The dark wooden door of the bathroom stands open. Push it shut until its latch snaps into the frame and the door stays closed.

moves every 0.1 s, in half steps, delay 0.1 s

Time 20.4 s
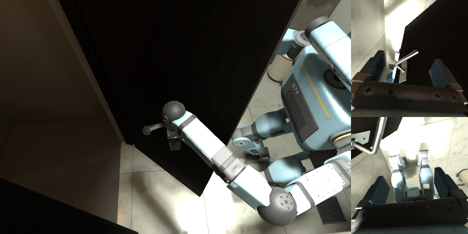C559 R564707393500600500492500600094e554682490 L501699346500600500492500600094e572662275

hold
E491504
E470512
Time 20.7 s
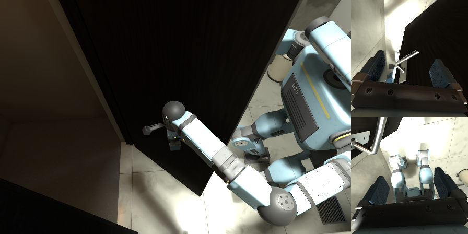C559 R564707393500600500492500600094e554682490 L501699346500600500492500600094e572662275

E449520
E443522
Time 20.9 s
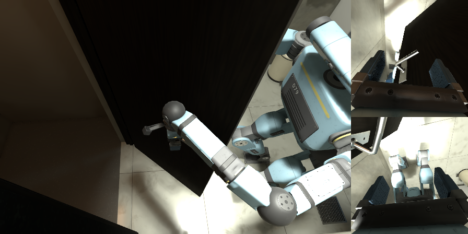C559 R564707393500600500492500600094e554682490 L501699346500600500492500600094e572662275

E459516
hold
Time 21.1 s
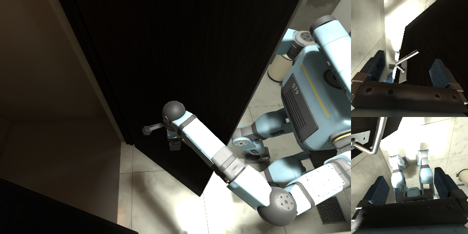C559 R564707393500600500492500600094e554682490 L501699346500600500492500600094e572662275

hold
hold
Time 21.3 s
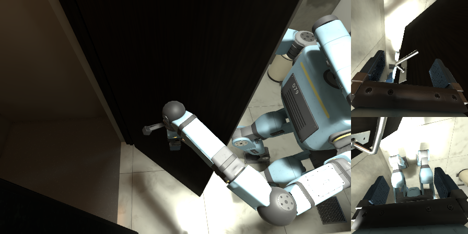C559 R564707393500600500492500600094e554682490 L501699346500600500492500600094e572662275

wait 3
E500498
E507481
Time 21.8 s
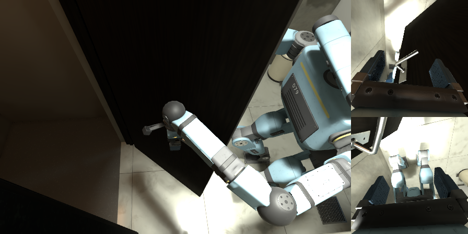C559 R564707393500600500492500600094e554682490 L501699346500600500492500600094e572662275

E518452
E531419
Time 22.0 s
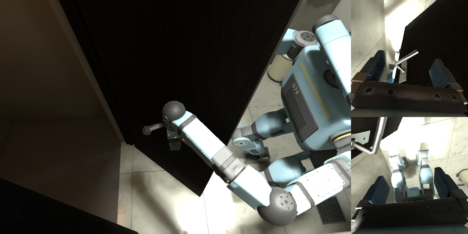C559 R564707393500600500492500600094e554682490 L501699346500600500492500600094e572662275

E541393
E545382
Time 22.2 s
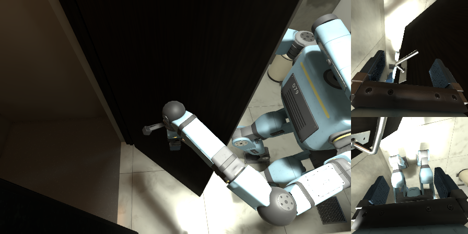C559 R564707393500600500492500600094e554682490 L501699346500600500492500600094e572662275

E542388
E533413
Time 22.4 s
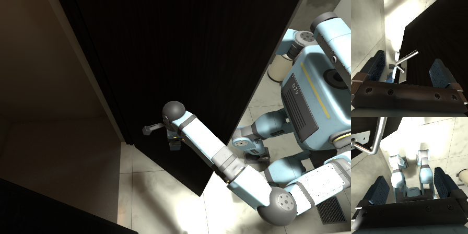C559 R564707393500600500492500600094e554682490 L501699346500600500492500600094e572662275

E520447
hold
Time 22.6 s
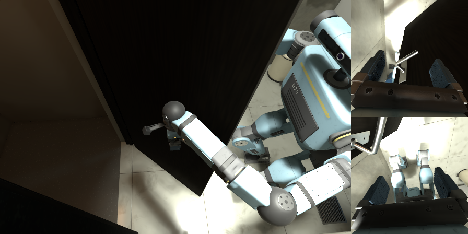C559 R564707393500600500492500600094e554682490 L501699346500600500492500600094e572662275

hold
hold
